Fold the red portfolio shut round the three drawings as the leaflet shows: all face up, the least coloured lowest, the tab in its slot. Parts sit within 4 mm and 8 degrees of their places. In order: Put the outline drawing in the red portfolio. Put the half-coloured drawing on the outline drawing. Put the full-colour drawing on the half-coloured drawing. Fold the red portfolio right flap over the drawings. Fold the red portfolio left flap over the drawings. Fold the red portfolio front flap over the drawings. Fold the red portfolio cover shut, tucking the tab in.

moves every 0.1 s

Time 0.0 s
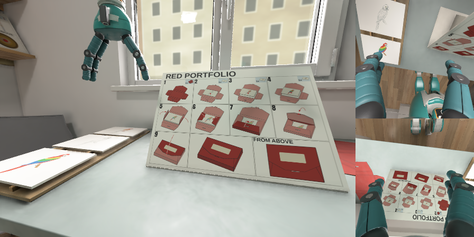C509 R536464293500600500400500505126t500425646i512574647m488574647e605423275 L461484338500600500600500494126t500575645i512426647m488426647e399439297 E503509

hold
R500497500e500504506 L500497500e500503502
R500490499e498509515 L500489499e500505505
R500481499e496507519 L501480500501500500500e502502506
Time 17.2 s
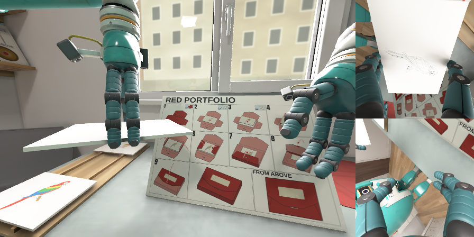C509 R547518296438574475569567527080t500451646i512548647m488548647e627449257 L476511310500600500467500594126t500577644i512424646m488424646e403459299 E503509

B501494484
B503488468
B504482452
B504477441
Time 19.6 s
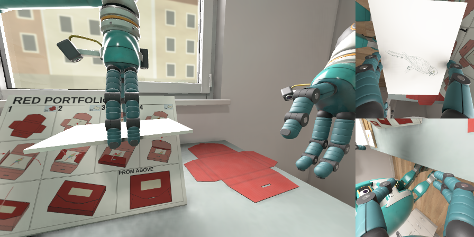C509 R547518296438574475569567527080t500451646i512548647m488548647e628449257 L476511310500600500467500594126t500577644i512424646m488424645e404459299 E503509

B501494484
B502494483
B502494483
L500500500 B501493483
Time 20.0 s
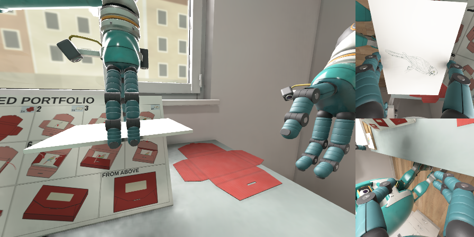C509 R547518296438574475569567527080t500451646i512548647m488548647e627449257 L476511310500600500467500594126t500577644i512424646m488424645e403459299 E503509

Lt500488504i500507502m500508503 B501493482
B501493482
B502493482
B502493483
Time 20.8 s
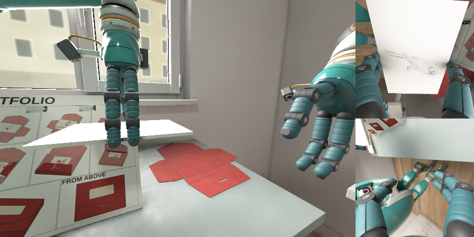C509 R547518296438574475569567527080t500451646i512548647m488548647e627449258 L476511310500600500467500594126t500577645i512423645m488424645e403459299 E503509

B501495486
B501495488
B501496489
B501496490
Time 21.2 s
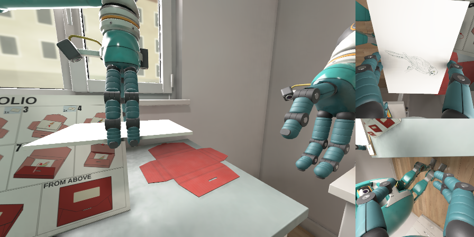C509 R547518296438574475569567527080t500451646i512548647m488548647e627449257 L476511310500600500467500594126t500578644i512424645m488425645e403459299 E503509

B501496490
B501497492
B501498494
B500498495
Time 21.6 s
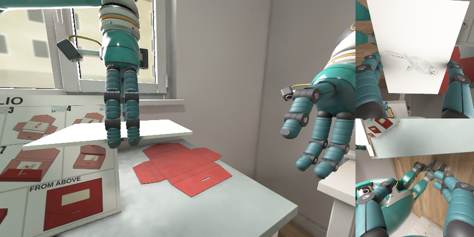C509 R547518296438574475569567527080t500451646i512548647m488548647e627449257 L476511310500600500467500594126t500578644i512425645m488425645e403459299 E503509

B500499496
hold
hold
hold
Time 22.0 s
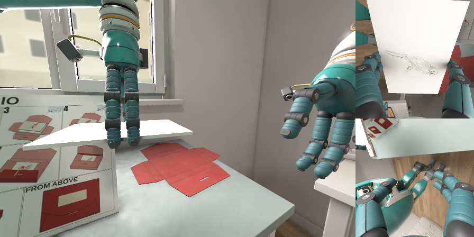C509 R547518296438574475569567527080t500451646i512548647m488548647e627449257 L476511310500600500467500594126t500578644i512425645m488425645e403459299 E503509

hold
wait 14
E494499
E472495
E440489
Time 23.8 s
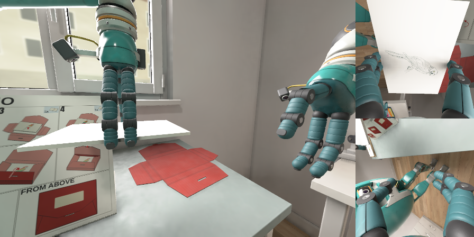C508 R544519298439574473568567529080t500451646i512548647m488548647e626449262 L474511309500600500464500593126t500578644i512425645m488425645e401459295 E501509

E407483
E382478
E372476
E378477
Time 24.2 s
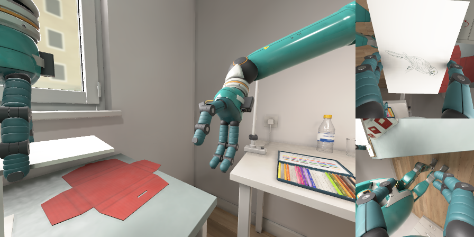C504 R510520311457574449548567556080t500451646i512548647m488548647e599451314 L441513290500600500427500568126t500578644i512425645m488425645e381461246 E475504

E400482
E433488
hold
hold
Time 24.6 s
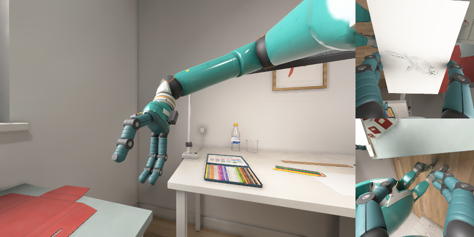C500 R481522310477574437526567570080t500451646i512548647m488548647e564452343 L424514267500600500408500539126t500578644i512425645m488425645e383462205 E455500

hold
hold
hold
hold
R495502501502500500500
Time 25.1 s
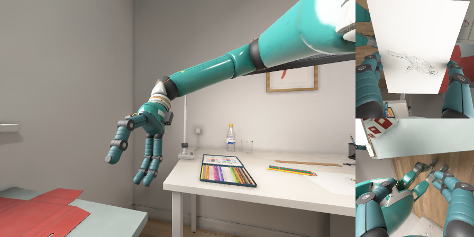C500 R480522310478574437525567570080t500451646i512548647m488548647e562452344 L423514266500600500407500537126t500578644i512425645m488425645e383462203 E454500

R488505502503500500500
R478509504506499500500
R470512506509499500500
R463514506511499501500
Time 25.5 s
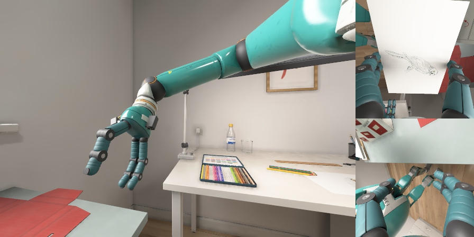C500 R469526312479581445524559577080t500450646i512548647m488548647e552453346 L423515266500600500407500537126t500578644i512425645m488425645e383462203 E454500

R460517507512499501500
R458518508513498500500e452496498
R458518508513498501500
R458517507513499501500
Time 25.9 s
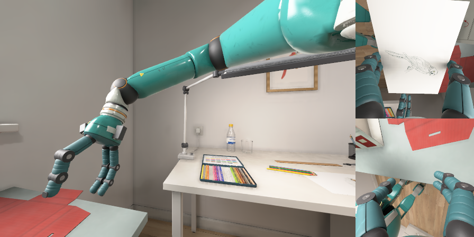C500 R451534316480589460521544587080t500450646i512548647m488548647e532452346 L423515266500600500407500537126t500578644i512425645m488425645e383462203 E454500

R459518507513499501500
R458517508513499501500
R458518508513499501500
R457518508513499501500e454504481
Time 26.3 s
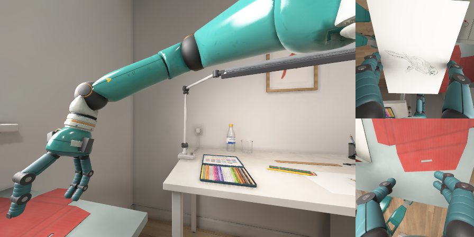C500 R435541320480595475520529594080t500450646i512548647m488548647e513454341 L423514266500600500407500537126t500578644i512425645m488425645e383462203 E454500

R458518507513499501500
R458517507513498501500
R460518507513498500500
R463517507512499501500
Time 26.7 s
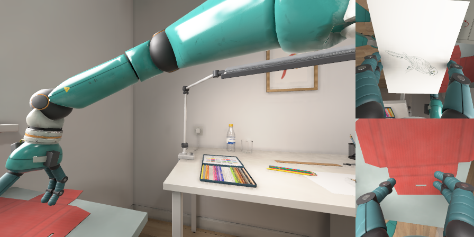C500 R414550324480598495517509598080t500450646i512548647m488548647e494459331 L423515266500600500407500537126t500578644i512425645m488425645e383462203 E454500

R467515506510499501500
R477510504507499501500
R485507502505500501500
R493503502
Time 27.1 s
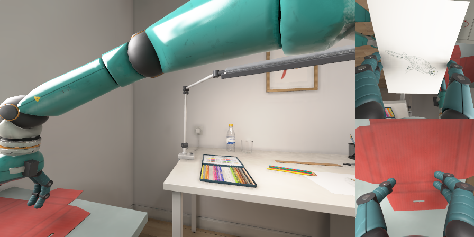C500 R405554326480598504516499599080t500450646i512548647m488548647e484465323 L423514266500600500407500537126t500578644i512425645m488425645e383462203 E454500

R498501501
hold
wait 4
E508504
E532514
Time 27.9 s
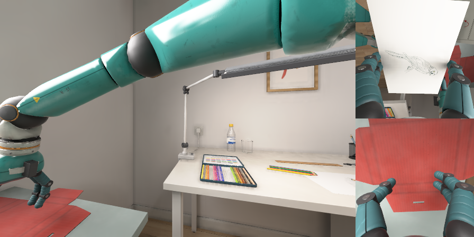C500 R405554326479598504516499599080t500450646i512548647m488548647e484465323 L423515266500600500407500537126t500578644i512425645m488425645e383462203 E454500

E565528
Lm500507503 E597542
E619552
E625554
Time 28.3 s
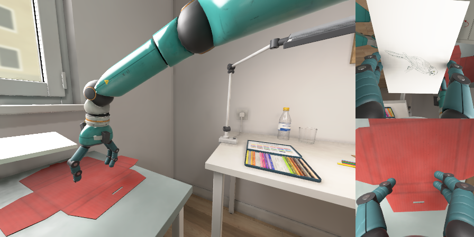C509 R445550352482598511549499587080t500450646i512548647m488548647e518462322 L441511289500600500426500567126t500578644i512424645m488424646e381459244 E475509

E614549
E586538
E551522
hold
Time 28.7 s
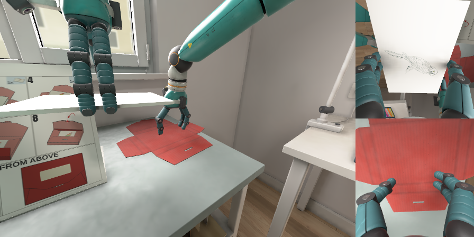C519 R499547364488598517580499560080t500450646i512548647m488548647e553458306 L470507307500600500459500591126t500578644i512424645m488424646e397455290 E498519

hold
hold
hold
hold
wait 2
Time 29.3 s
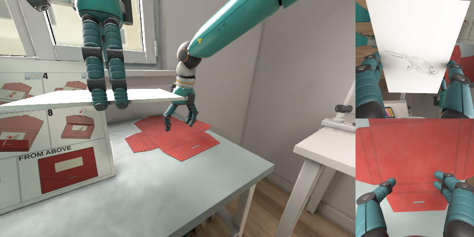C520 R503546364488598518582499557080t500450646i512548647m488548647e556458305 L472507308500600500462500592126t500578644i512424645m488424646e399455293 E500520

Re505507501
Re510516502
R501501500e512521502
Re511520501
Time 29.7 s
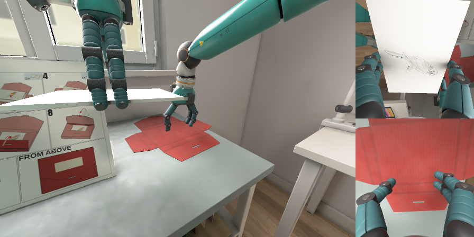C520 R503546364489598518582499557080t500450646i512548647m488548647e559463305 L472507308500600500462500592126t500578644i512424645m488424646e399455293 E500520

Re510521500
Re507522500
Re506523499
Re505524498
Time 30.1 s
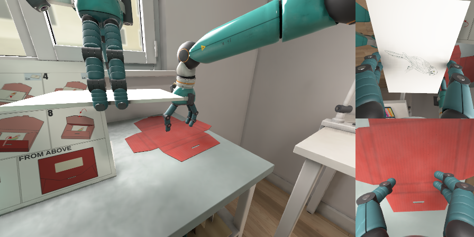C520 R503546364489598518582499557080t500450646i512548647m488548647e563473305 L472507308500600500462500592126t500578644i512424645m488424646e399455293 E500520

Re503524498
Re501523498
Re500524496
Re498524496
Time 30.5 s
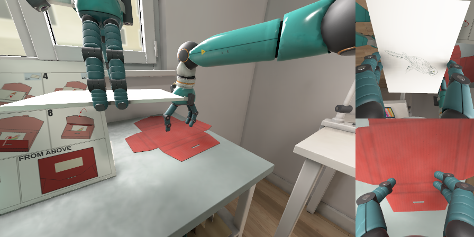C520 R503546364489598518582499557080t500450646i512548647m488548647e564483303 L472507308500600500462500592126t500578644i512424645m488424646e399455293 E500520

R500501499500500500500e496524496
Re495523495
Re495519495
hold
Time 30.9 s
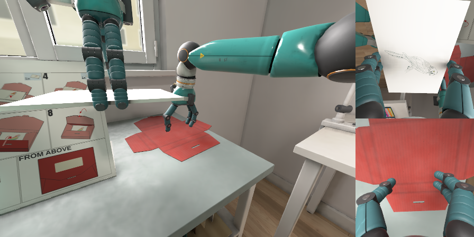C520 R503547363489598518582499557080t500450646i512548647m488548647e562492301 L472507308500600500462500592126t500578644i512424645m488424646e399455293 E500520

hold
R500499501500500500500
hold
hold
R500501500t500492500i500509500m500509500
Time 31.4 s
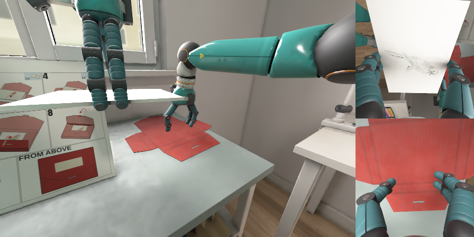C520 R503546364489598518582499557080t500450646i512548647m488548647e562493301 L472507308500600500462500592126t500578644i512424645m488424646e399455293 E500520

R500502500t500482500i500517500m500517500 Li500509504
R501504500t500476500i500521500m500521500
R501504501t500484500i500514500m500514500
R501505501i500511499m500511499
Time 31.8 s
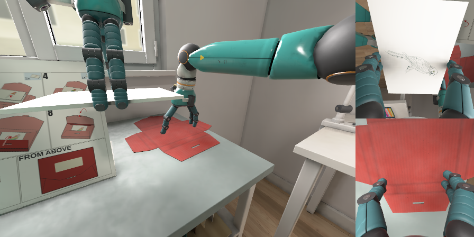C520 R503548364489598518582499557123t500428646i512568647m488568647e562493301 L472507308500600500462500592126t500577644i512424646m488424646e399455293 E500520

R501505501t500495499
R501505501t500497499
R501504501
R501505501
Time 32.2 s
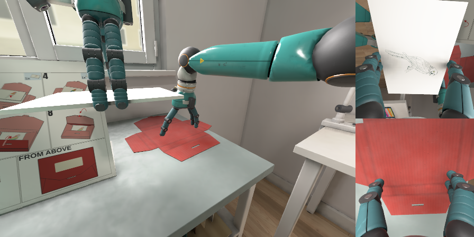C520 R504550364489598518582499557126t500425645i512574646m488574646e562494301 L472507308500600500462500592126t500577644i512424646m488424646e399455293 E500520

R501505501500499500500
R500505501
R500505501
R501505501
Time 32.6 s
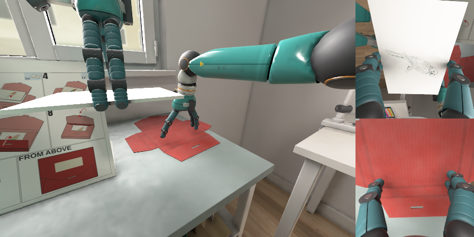C520 R504552365489598518581499558126t500425645i512574646m488574646e561495300 L472507308500600500462500592126t500577644i512424646m488424646e399455293 E500520

R501505501
R501505501
R501506500
R500507500
